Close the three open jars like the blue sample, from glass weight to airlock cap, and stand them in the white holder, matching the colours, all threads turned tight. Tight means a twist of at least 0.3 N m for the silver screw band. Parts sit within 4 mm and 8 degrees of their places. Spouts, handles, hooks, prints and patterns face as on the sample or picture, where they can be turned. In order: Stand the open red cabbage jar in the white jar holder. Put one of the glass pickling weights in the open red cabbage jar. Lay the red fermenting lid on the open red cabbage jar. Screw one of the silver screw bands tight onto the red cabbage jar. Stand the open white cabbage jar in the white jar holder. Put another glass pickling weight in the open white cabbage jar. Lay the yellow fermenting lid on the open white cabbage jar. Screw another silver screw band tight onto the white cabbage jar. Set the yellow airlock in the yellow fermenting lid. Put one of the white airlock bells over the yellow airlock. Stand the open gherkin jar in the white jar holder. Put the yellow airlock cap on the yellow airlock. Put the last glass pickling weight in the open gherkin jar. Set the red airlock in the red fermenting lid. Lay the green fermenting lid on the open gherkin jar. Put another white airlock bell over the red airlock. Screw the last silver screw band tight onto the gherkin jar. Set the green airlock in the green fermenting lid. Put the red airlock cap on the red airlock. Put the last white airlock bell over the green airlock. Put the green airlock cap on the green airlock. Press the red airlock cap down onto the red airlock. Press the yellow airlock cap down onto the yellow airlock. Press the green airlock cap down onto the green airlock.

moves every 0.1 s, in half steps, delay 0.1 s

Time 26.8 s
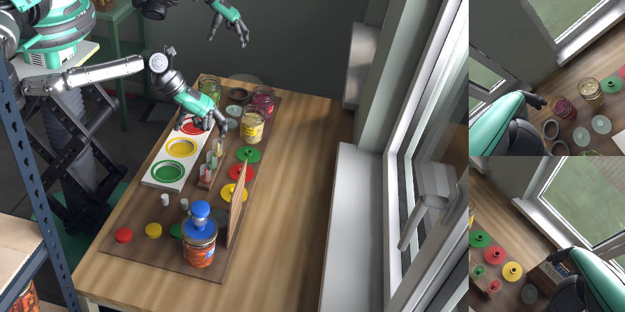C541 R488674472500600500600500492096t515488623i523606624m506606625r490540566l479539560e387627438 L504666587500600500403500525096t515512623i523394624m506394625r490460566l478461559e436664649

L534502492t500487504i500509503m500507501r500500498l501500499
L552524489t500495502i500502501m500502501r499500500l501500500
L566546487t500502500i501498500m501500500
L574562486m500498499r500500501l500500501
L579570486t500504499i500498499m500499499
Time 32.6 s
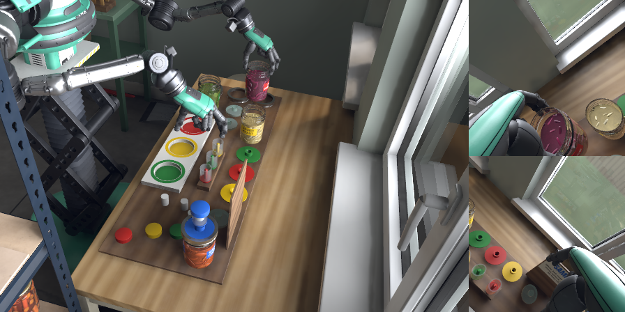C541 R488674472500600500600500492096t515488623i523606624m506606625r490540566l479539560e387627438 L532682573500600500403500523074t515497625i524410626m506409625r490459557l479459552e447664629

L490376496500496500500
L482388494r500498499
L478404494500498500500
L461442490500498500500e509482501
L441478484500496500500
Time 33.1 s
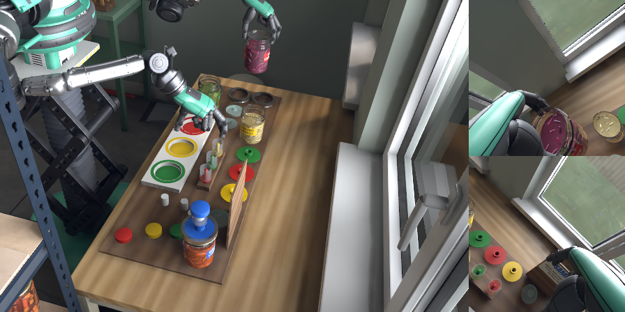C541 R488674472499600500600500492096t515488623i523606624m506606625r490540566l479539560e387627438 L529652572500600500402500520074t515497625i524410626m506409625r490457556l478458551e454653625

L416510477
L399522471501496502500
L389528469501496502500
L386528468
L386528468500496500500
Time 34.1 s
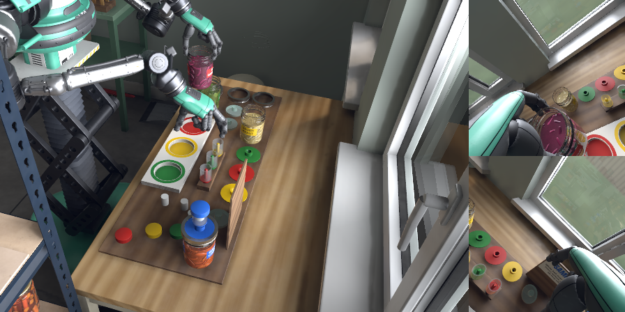C541 R488674472500600500600500492096t515488623i523606624m506606625r490540566l479539560e387626438 L482666558501600500401501514074t515497625i524410626m506409625r490457556l478458551e442669627

L483610496e448534537
L488612498498496501500e448530537
L493608499e453524533
L496598500500498500500e461518525
L497570499e474510515
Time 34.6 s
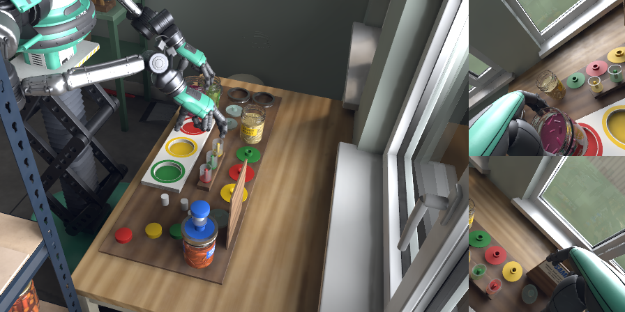C541 R488674472499600500600501492096t515488623i523606624m506606625r490540566l479539560e387627438 L479694558500600499401500511074t515497625i524410626m506409625r490457556l478458551e430677636

L498542501
L500516500
hold
hold
hold
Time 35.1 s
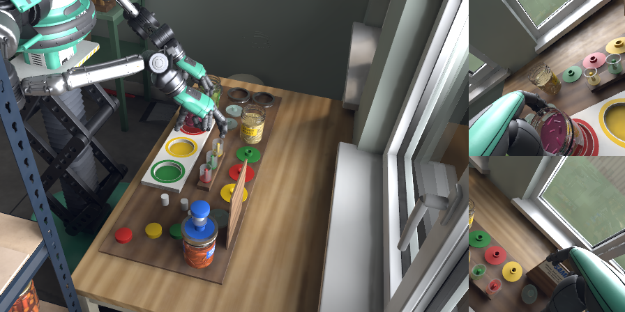C541 R488674472500600500600500492096t515488623i523606624m506606625r490540566l479539560e387626438 L478703558500600500401500511074t515497625i524410626m506409625r490457556l478458551e426678638

hold
hold
L497492499
hold
hold
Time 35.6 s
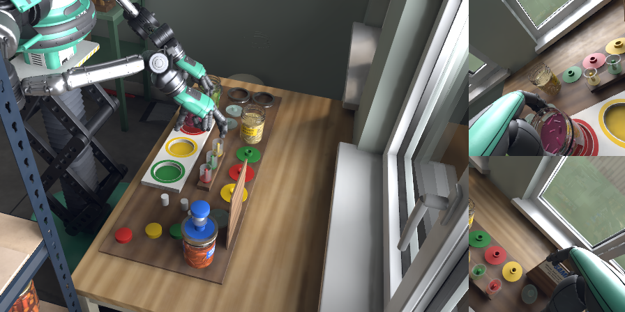C541 R488674472500600500600500492096t515488623i523606624m506606625r490540566l479539560e387626438 L478702557500600500401500511074t515497625i524410626m506409625r490457556l478458551e426678638

hold
L503504501
L503512501
L502522499
L500524500
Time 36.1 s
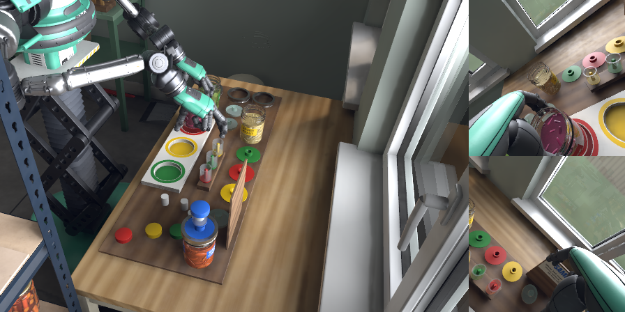C541 R488674472500600500600500492096t515488623i523606624m506606625r490540566l479539560e387626438 L479704557500600500401500511074t515497625i524410626m506409625r490457556l478458551e426678638

L500522500
L500516500
hold
hold
hold
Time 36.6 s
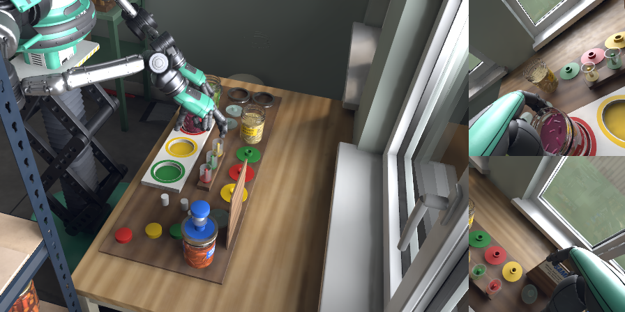C541 R488674472500600500600500492096t515488623i523606624m506606625r490540566l479539560e387626438 L479709557500600500401500511074t515497625i524410626m506409625r490457556l478458551e424679639

L498500501t502474498i499514500m500513499
Lt501491500i500505500m500504500
Lt500501500i500499500m500499500
L499498498t500501500i500498500
L499492498t500501500i500498500m500498500
L499484498t501501500i500497500m500497500
L500470500t500505500i500494500m500494500r500501501l500501501
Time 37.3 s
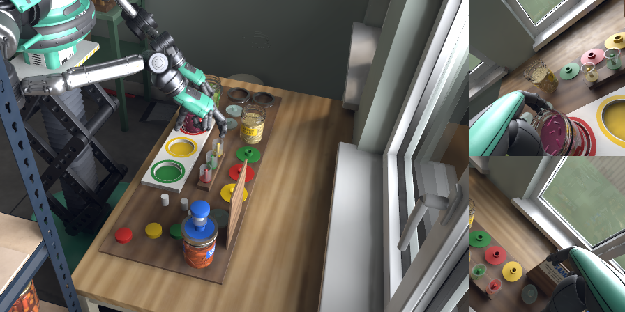C541 R488674472500600500600500492096t515488623i523606624m506606625r490540566l479539560e387626438 L479708557500600500401500511079t515501624i524407625m506407625r490457556l478458551e424679639

L500460500t500508500i500493500m500493500r500500503l500502504
L501462502t500505500r500502506l500501503
L501474502t500501500m500498500r500501503l501502503
L500488500r500503504l501501504
L500496500r500502504
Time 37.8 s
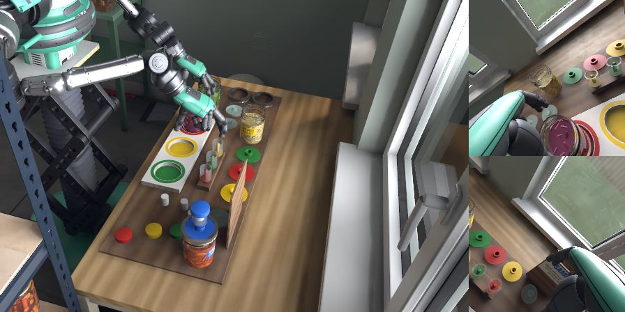C541 R488674472500600500600500492096t515488623i523606624m506606625r490540566l479539560e387626438 L479701557500600500401500511093t515507624i524400625m506400625r490459561l478461555e426678637

Ll500499503
Ll500500502
Lr500499501
Lr500499501
hold
L500502500r500500501
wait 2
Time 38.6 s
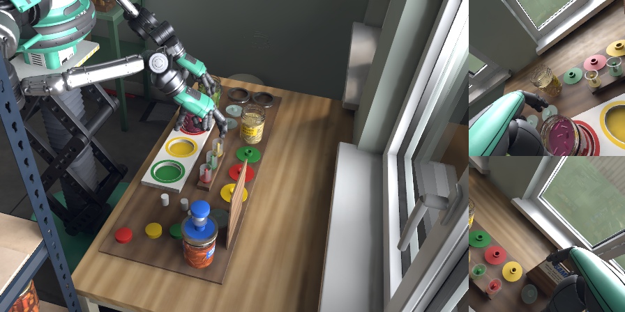C541 R488674472500600500600500492096t515488623i523606624m506606625r490540566l479539560e387626438 L479701557500600500401500511093t515507624i524400625m506400625r490460566l478461560e426678637

hold
L503488503t500494500i500505500m500505500
L510478504t500488500i500511500m500511500
L535470511499502498500t500488500i500511500m500512500
L562470517499506498500t500489500i500511500m500512500e530478509
